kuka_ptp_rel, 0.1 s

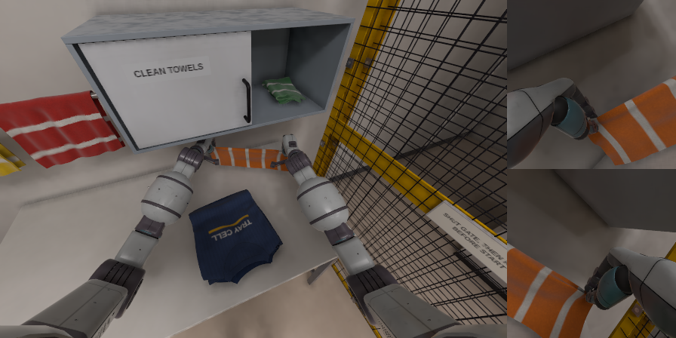R joints 30 16 -22 92 -15 -42 39, 844 -167 155, 59 -3 -81, 81 -4 59, 0, tips 19 46 153, 30 63 155, 6 64 154. L joints 33 21 -20 87 1 -34 27, 867 218 157, 58 -3 -81, -81 4 -58, 0, tips 22 -46 154, 30 -67 156, 4 -63 156. Torso joints 562. Base. Head 0 46. Camera 117 0 763, 69 0 -72, 0 -100 0

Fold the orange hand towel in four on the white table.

; hold
